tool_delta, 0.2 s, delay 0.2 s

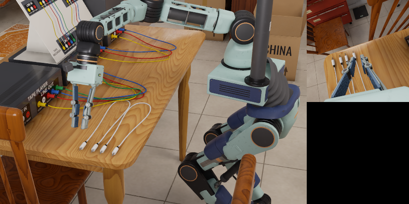R -237 736 1255, -14 91 -40, -94 1 34, 21. Base. Camera 1571, -1 47 88, 100 1 0

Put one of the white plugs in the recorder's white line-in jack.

R511486522503500493500 B500500500
